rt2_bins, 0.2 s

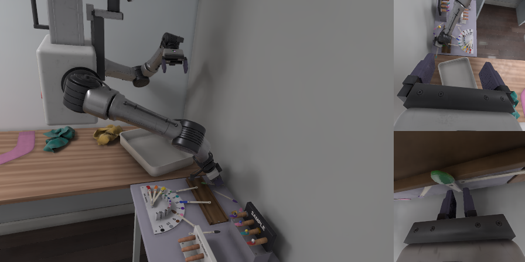R 639 -213 829, 60 -10 -79, 13 99 -3, 18. L 453 83 1306, -4 -80 -60, -100 8 -4, 94. Base. Camera 49 -1103 1614, 39 81 -45, 92 -36 14

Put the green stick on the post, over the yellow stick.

0 128 128 128 128 128 128 255 128 128 128 128 128 128 0 128 128 128
